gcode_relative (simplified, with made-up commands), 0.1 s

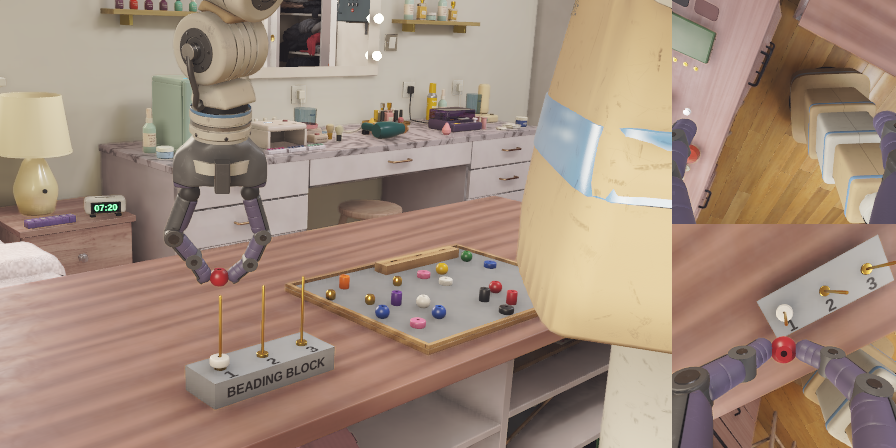R 447 -112 149, 9 -15 -98, -85 -53 0, 14, tips 0 -16 145, 0 15 146. L 454 282 307, 0 0 -100, 0 -100 0, 126, tips 0 75 146, 0 -74 147. Base. Camera 55 604 410, 33 -91 -25, -93 -35 4

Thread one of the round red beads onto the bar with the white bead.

T1 G91 G1 X0.6 Y-0.9 Z-1.0 A0.0 B0.0 C0.0 S0.6
